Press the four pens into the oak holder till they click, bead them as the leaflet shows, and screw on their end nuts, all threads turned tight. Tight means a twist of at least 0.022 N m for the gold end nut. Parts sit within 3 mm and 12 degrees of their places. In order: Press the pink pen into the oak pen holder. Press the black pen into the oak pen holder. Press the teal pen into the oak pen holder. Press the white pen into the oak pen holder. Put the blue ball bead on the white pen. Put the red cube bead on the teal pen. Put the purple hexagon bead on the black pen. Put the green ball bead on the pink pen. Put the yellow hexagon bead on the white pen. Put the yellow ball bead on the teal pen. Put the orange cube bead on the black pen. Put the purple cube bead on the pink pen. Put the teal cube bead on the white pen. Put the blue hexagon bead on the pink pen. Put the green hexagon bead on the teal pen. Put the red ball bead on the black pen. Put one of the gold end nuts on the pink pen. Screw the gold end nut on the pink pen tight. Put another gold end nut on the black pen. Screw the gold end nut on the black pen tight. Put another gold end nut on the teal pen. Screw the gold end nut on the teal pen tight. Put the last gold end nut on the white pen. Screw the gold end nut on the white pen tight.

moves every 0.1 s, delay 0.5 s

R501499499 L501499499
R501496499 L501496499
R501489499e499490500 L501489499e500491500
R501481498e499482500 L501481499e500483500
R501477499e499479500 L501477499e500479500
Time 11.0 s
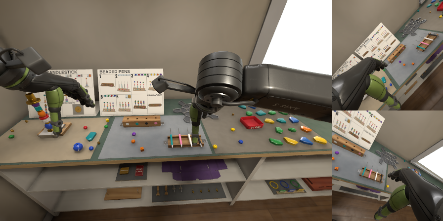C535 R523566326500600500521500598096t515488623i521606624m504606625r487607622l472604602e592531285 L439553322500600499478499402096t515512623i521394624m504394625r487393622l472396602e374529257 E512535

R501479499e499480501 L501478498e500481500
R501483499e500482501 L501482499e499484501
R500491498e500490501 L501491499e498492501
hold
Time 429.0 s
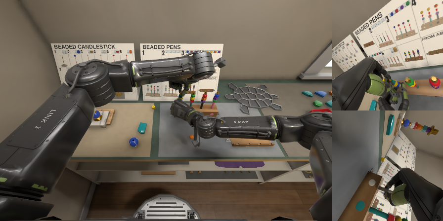C550 R517620362516540590402499518000t511540623i516556625m506545563r490543556l478542551e601573294 L517601361500600500544500410001t515465625i516443626m507456575r491460567l479461559e455550314 E500550

Lt500484496i502515495
Lt500484496
Lt501487498i501511497
Lt499492498i501506498
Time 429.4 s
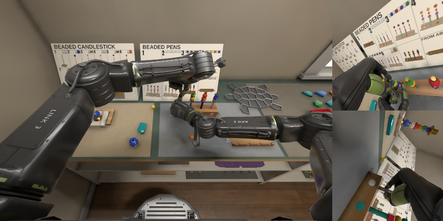C550 R517620362516540590402499518000t511540623i516556625m506545563r490543556l478542551e601573294 L517601361500600500544500410000t514464625i518443626m507456575r491460567l480461560e455550313 E500550

Lt493498499i504499500
R499505496 Lt490501499i505496500
L497500500t492502499i503495500
Lt500504499i498493500
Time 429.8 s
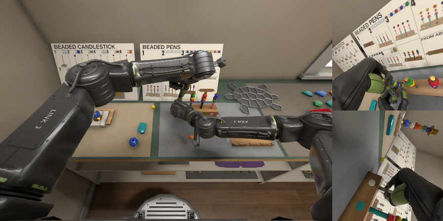C550 R517620362516540590402499518000t511540623i516556625m506545563r490543556l478542551e601573294 L518601361500600500544500410000t513462625i522447625m507456576r491460568l480461560e455549314 E500550

Lt508506499i493493500
Lt510505500i490495501
Lt499499500i501501500
Lt501500500i497500500m500500499r500500499
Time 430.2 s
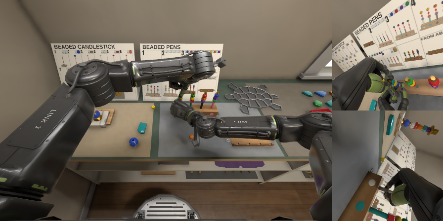C550 R517620362517540590402499518000t511540623i516556625m506545563r490543556l478542551e601573294 L517601361500600500544500410000t506463625i526446625m507456576r491460568l480461560e455550314 E500550

Lt503501499i498499499m500501498r499500498l499500499
Li495498500
Lt503493500i497504500
Lt501496500i499504500
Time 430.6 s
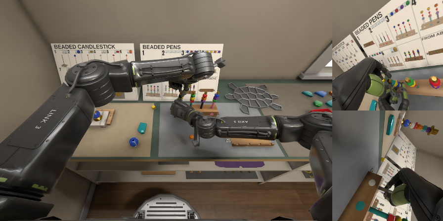C550 R517620362517540590402499518000t511540623i516556625m506545563r490543556l478542551e601573294 L517601361500600500544500410006t513468625i518438626m507456576r491460568l480461560e455550314 E500550

Lt500496500i500506500r500499500
Lt501497499i501504499
Lt501490497i501509497m500500498r500499498l500500499
Lt502485495i502514494m500500497r500500497l501500497
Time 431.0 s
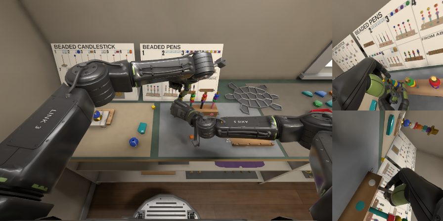C550 R517620362517540590402499518000t511540623i516556625m506545563r490543556l478542551e601573294 L517601361500600500544500410006t515468624i517438626m507457574r490460566l479461559e455550314 E500550

L499499499500512500500t502483494i503515494m500500497
L499499499500532500500m500500497r500500497
L498499499500545500500m500500497r500500497l501500497
L498500499500550500500m500500497e456502499
L498499500500550500500t500485495i501514495m500500497r500500497
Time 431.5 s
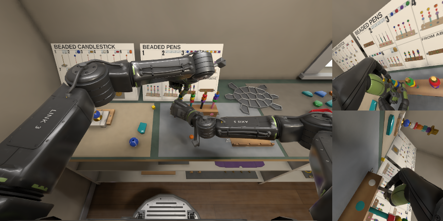C550 R517620362517540590402499518000t511540623i516556625m506545563r490543556l478542551e601573294 L517601361500600500544500410001t515465624i516442625m507457573r490460565l479461559e455550314 E500550

L497499500500549501500m500500497r500500497l500500498e471502497
L496499501500539500500e479498497
L496499501500519499500m500500497r500499497l500499498e489498498
hold
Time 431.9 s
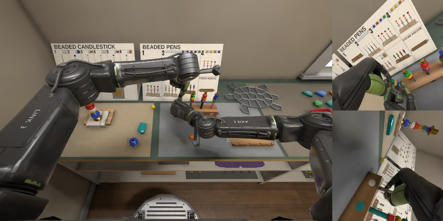C550 R517620362516540590402499518000t511540623i516556625m506545563r490543556l478542551e601573294 L518601361500600500495500400000t517463624i518443625m507457569r490460562l479461555e444550314 E500550

L497500501500500500500
Lt496488495m500499498r500499499l500499499
L497499501t498493498i501507498m500499499
L498499500t500499500i500501500m500500501r500500501l500500501
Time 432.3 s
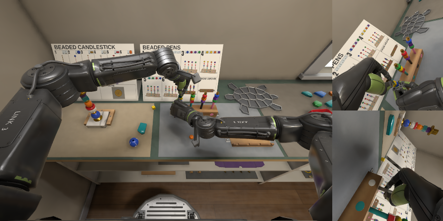C550 R517620362516540590402499518000t511540623i516556625m506545563r490543556l478542551e601573294 L518601361500600500437500423000t519461624i517445625m507457566r490460559l479461553e431550313 E500550

L499499499t500502500i500498500m500501501r500501501l500501501
Lt500504500i499496500
L498497500t499507500i499493500m500500502r500500501l500500501
L499492499t497508500i498492500m500502504r500500504l500500503
L499487499t497506500m500500507r500501504l500501503
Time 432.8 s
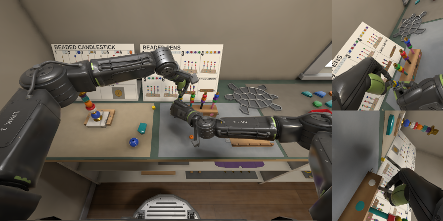C550 R517621362517540590402499518000t511540623i516556625m506545563r490543556l478542551e601573294 L518601361501600500435501424000t519461624i517445625m507456563r490459557l479459551e430550313 E500550

L499486499i499497500l500500502
L499489499m500500503r500500502l501502503
L499494499t499500500m499500502r500500502l501501503
Lm499500502
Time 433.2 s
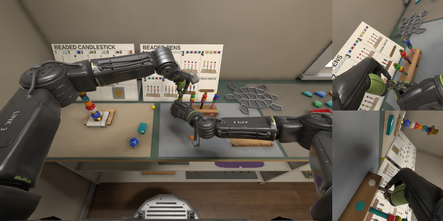C550 R517621362517540590402499518000t511540623i516556625m506545563r490543556l478542551e601573294 L518601361500600500436501423001t519465624i517441625m507457565r491460558l478460552e431550313 E500550

Lr500500502
Lm500499502l500500501
Lr499500502
R499505497 Ll500499501
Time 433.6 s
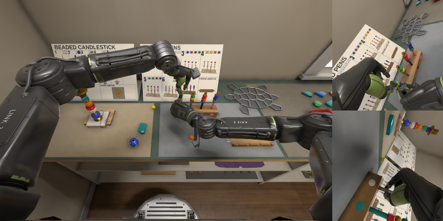C550 R517621362517540590402499518000t511540623i516556625m506545563r490543556l478542551e601573294 L518596361500600500436501423010t516471624i516435625m507457571r491460562l478461556e431548313 E500550

Lr500499501
R499505497
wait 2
R499506497t503515494i503482492
Rt500501500i500498500
R499507497t500498500i500502500
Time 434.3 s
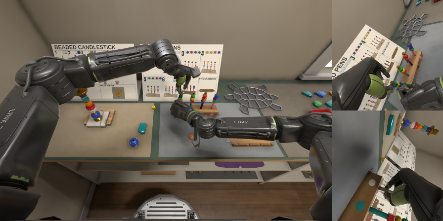C550 R517621362516540590402499518000t511540623i516555625m506545563r490543556l478542551e601573294 L518596361500600500436501423010t515471624i516435625m506456574r490460566l479461559e431548313 E500550

R500507498t501497500i500504500
R500502498t502492500i499508499m500500502r500499502l500499501
R499498498t504490500i499509499m500499505r500499504l501498503
R499497499t503493501i499507500m500497506l501497504
Rt503497501i500502500m500500505r500499506l501499505
Rm500501504l500499504
Ri500499500m500501504r500500504l500500503
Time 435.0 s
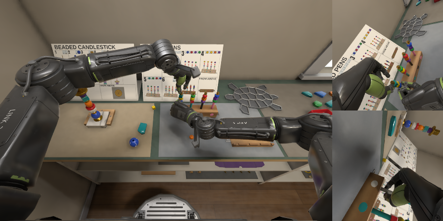C550 R517623362516541590402500518000t510537623i516558626m506545563r490543556l478542551e601574293 L518596361500600500436500423010t515471624i516435625m506456574r490459566l479461559e431548313 E500550

R499497498m500500502r500500502 L499498498
R498493490m500500502r500500502l500500502 L493492495500501500500
R498488481m500500502 L485485492500503500500
R503484474496501501500 L472480486500505500500
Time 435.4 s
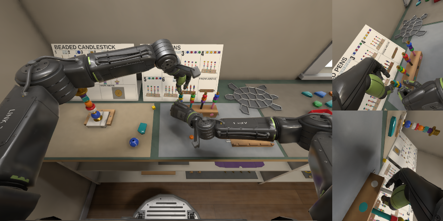C550 R517622361516541590402500518012t514528624i515567625m507543568r490541560l479539555e601574293 L518596360500600500436501423010t515471624i516435625m506456574r490459566l479461559e431548313 E500550

R511482472491501502500r500499501 L461478481500507500500e459491487
R518482477488502503500m499500501 L455481479500508500500e455493483
R524485482485502504500 L453486478499509501500e456496480
R527486484483502504500 L453493477499509501500e457501477
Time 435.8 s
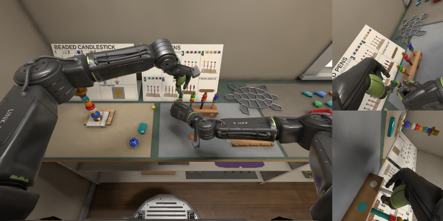C551 R517621360516541590402500518012t515528624i515566625m507544572r490541564l478539558e601574293 L517595360500600500435500424010t515471624i516435625m506456574r490459566l479461559e429547312 E500550

R528486485483503504500 L453499477499508500500e457505473
R528486485483503504500 L452505478499508500500
R528486485483503505500 L452507478499508500500
R527487484483502505500 L453508477500508500500
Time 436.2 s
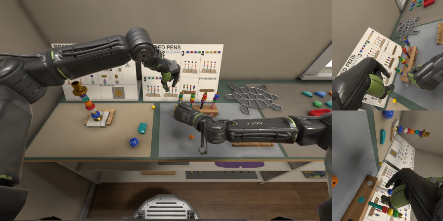C550 R522615349516551584402499520012t515528624i515566625m507544573r490540566l478539560e609567289 L502586353500600501428501430010t515471624i516435625m506456574r490459566l479461559e413544307 E500550

R528487484483502504500e514474474 L453509477500509501500e481507480
R528487485483503504500e512477474 L453509478499509501500e472505460
R528487486483503504500 L453509478499508499500
R528488485483503504500 L453508478500508500500
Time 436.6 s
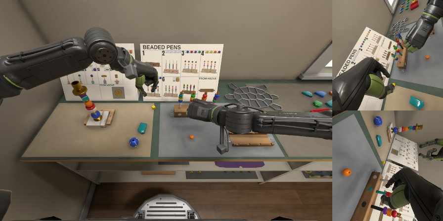C550 R534609342515572568403498523012t515528624i515566625m506544574r490540566l478539560e619553280 L481585344500600500420500440010t515471624i516435625m506456574r490459566l479461559e394545296 E500550

R528488484483503504500 L454508478500508501500
R528488484483502505500 L455508479499508500500
R527488485483502505500 L459507481499507500500
R526489486483502504500 L469505486500505500500
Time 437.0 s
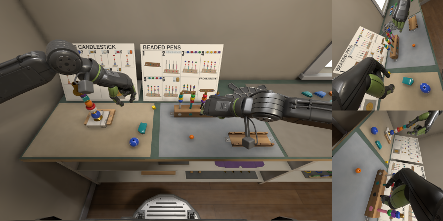C550 R546604335511587548404498527012t515528624i515566625m506544574r490540566l478539560e626543268 L460589335499600500413500451010t515471624i516435625m506456574r490459566l479461559e379549279 E500550

R525489487485502504500 L481503491500504500500
R519492490489501503500 L491501495
R512495493492501501500
R506497496
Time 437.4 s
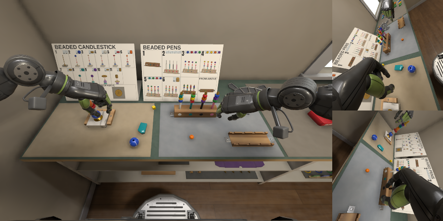C550 R559600328506597525405498531012t515528624i515566625m506544574r490540566l478539560e631543257 L440593325500600500408500461010t515471624i516435625m506456574r490459566l479461559e370550260 E500550

R501499499499500500500
hold
hold
R500499499
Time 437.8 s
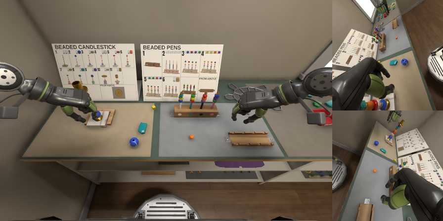C550 R569596321500600504406499534012t515528624i515566625m506544574r490540566l478539560e632544251 L430595321500600500406500466010t515471624i516435625m506456574r490459566l479461559e367550252 E500550

hold
R501499499 L501499500
hold
hold
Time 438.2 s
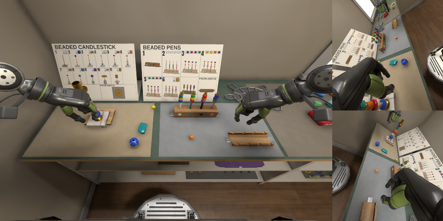C550 R570595321500600500406500534012t515528624i515566625m506544574r490540566l478539560e632544251 L430595321500600500406500466010t515471624i516435625m506456574r490459566l479461559e367550252 E500550

R500499499
hold
hold
hold
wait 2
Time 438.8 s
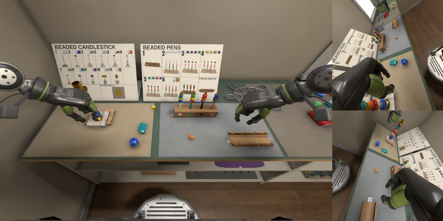C550 R570595320500600500406500534012t515528624i515566625m506544574r490540566l478539560e632544251 L430595321500600500406500466010t515471624i516435625m506456574r490459566l479461559e367550253 E500550

hold
hold
hold
hold
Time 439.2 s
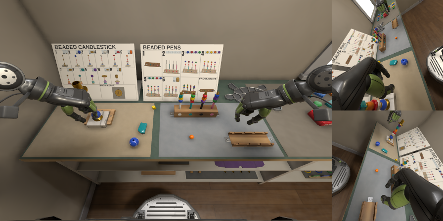C550 R570595320500600500406500534012t515528624i515566625m506544574r490540566l478539560e632544251 L430595321500600500406500466010t515471624i516435625m506456574r490459566l479461559e367550253 E500550

hold
hold
hold
hold
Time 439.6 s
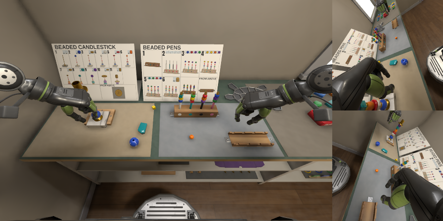C550 R570595320500600500406500534012t515528624i515566625m506544574r490540566l478539560e632544251 L430595321500600500406500466010t515471624i516435625m506456574r490459566l479461559e367550253 E500550

done
